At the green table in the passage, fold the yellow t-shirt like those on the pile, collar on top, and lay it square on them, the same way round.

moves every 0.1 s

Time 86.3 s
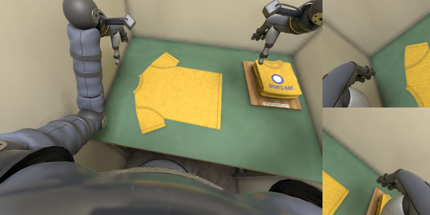C563 R587590348500600500513500599096t515488623i521606624m504606625r487607622l472604602e635545261 L465599357500600500486500401096t515512623i521394624m504394625r487393622l472396602e444616293 E508563

Rt500501500i500499500m500499500r500499500 Lt500499500i500501500m500501500r500501500
R499502501t500509501i500491501m500491500r500491500l500493504 L503502503t500491501i500509501m500509500r500509500l500507504e497499501
R498507504t500511501i500487501m500488500r500488500l500491505 L508505509500501500500t500489501i500513501m500512500r500512500l500509505e491497503
R498511507500501500500t500515501i500486501m500488500r500488500l501491504 L512508515500502500500t500485501i500514501m500512500r500512500l501509504e489495505
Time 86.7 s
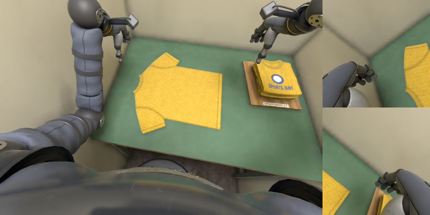C563 R587591349500600500513500599087t515496624i521597625m504599625r488599622l472599605e635545262 L467600359500600500486500401087t515504624i521403625m504402625r487401622l472401605e442615294 E508563

R498512508t500513500i500488500m500488500r500488500l501490504 L514510518500502500500t500487500i500512500m500512500r500512500l501510504e489494506
R497513509t500512500i500489500m500488500r500488500l500492503 L516510520500502500500t500488500i500511500m500512500r500512500l500508503e488492508
R497515509500501500500t500513500i500490500m500488500r500488500l500487502 L518511521500502500500t500487500i500511500m500512500r500512500l500513502e491491509
R499500500500500500500t500511500i500490500m500488500r500488500l500488500 L499500500500500500500t500489500i500510500m500512500r500512500l500512500
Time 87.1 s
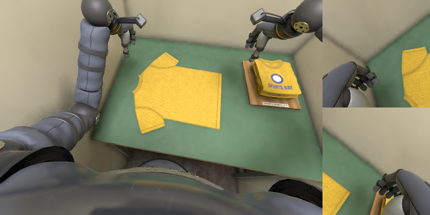C563 R585598353500600499515501599053t515513624i521581626m504582625r488582622l473583610e632547265 L472603365499600500483500401053t515487624i521420626m504418625r488418622l473417610e438613296 E508563

Rt500504500i500499500m500500499r500495500l500494499 Lt500496500i500501500m500500499r500506500l500506499
Rt500503500i500498500m500500499r500496500l500497499 Lt500496500i500501500m500500499r500504500l500503499
Rt500503500i500498500m500500499l500499500 Lt500497500i500502500m500500499r500502500l500501500
Rm500498501 Lm500502501
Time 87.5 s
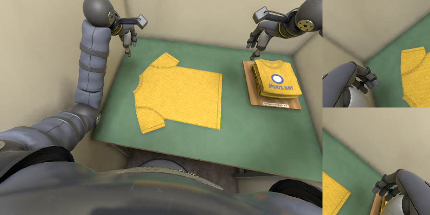C563 R586595352500600500514500599045t515518624i521577626m504580624r488577622l472578609e633547264 L473604365500600499483499401045t515481624i521423626m504420624r488424622l473422609e439613296 E508563

R499499500t500504500m500498501 Lt500497500m500502501
Rt501510498i500494499m500496500 Lt501490498i500506499m500504500 B500500494
Rt500501500i500498500m500499500 Lt500499500i500501500m500501500 B500500479
Rt500496500i500501500m500497500 Lt500504500i500499500m500503500 B500500460
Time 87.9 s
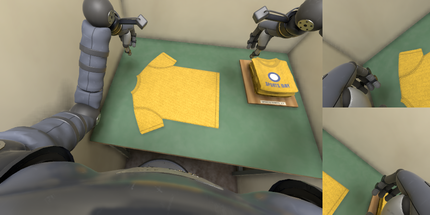C563 R586595352500600500514500599036t516524624i521573625m504577625r488576622l473578609e634547266 L473604365500600499483499401037t516476624i521427625m504423625r488424622l473422609e439613294 E508563

R503500499 L503499500 B500500447
B500500444
R502500499 Lt500501500 B500500451
B500500466
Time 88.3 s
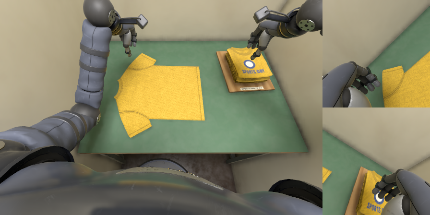C563 R586595352499600500514500599042t515518624i521576625m504575625r488576622l472578609e632547266 L473604365500600499483499401042t515482624i521425625m504425625r488424622l473422609e437613295 E508563

B500500485
R496500501 L496501500
hold
hold
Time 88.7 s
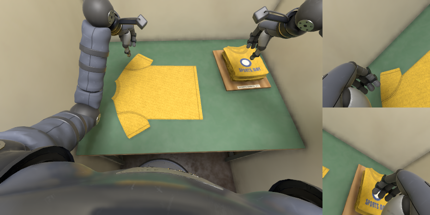C563 R586595352500600500514500599042t515518624i521576625m504575625r488576622l472578609e634547264 L473604365500600499483499401042t515482624i521425625m504425625r488424622l473422609e439613295 E508563

hold
hold
R493505505 L500504507e493497502
R486511511500499500500 L499508515e487494505
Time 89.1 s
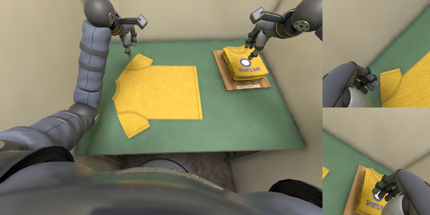C563 R584597354500600500514500599042t515518624i521576625m504575625r488576622l472578609e633547266 L472605367500600499483499401042t515482624i521425625m504425625r488424622l473422609e438613296 E508563

R481515516500498500500 L498511521e491494505
R479517518500498500500 L499513524500499500500
R477519519500498500500 L499514526
R477519519500498500500 L500514525
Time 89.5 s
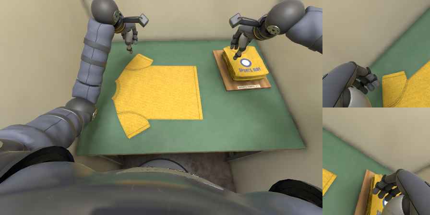C563 R576604360500600499511501599042t515518624i521576625m504575625r488576622l472578609e627550275 L472610376500600498484498401042t515482624i521425625m504425625r488424622l473422609e436610298 E508563

R485512512 L500508516
R495504504501499500500 L499503506
hold
hold
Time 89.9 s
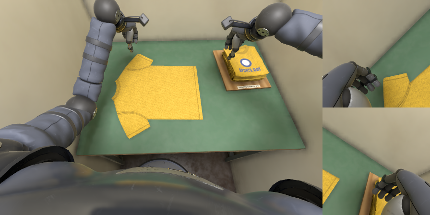C563 R572607363500600500510500600042t515518624i521576625m504575625r488576622l472578609e625552279 L472612380500600499484499401042t515482624i521425625m504425625r488424622l473422609e437609299 E508563

hold
hold
hold
L500500500
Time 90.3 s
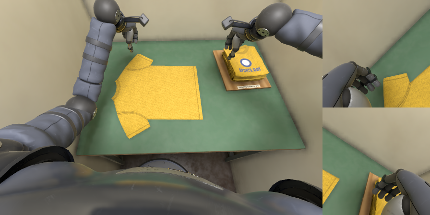C563 R572607363500600500510500600042t515518624i521576625m504575625r488576622l472578609e625552279 L472612380500600499484499401042t515482624i521425625m504425625r488424622l473422609e437609299 E508563

hold
R500500500
hold
hold
